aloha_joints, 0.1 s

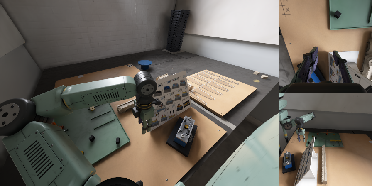R joints -30 104 68 135 64 95 -16, 457 -203 154, 0 0 -100, 100 -4 0, 46. Torso joints 606. Base. Camera 230 -44 576, 67 -41 -62, -52 -86 0
[-0.528, 1.815, 1.180, 2.359, 1.125, 1.657, -0.284, 0.38, 0.606, 0.000, 0.000, 0.000]

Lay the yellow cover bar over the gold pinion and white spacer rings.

[-0.686, 1.787, 1.211, 2.334, 1.171, 1.676, -0.293, 0.38, 0.606, 0.000, 0.000, 0.000]
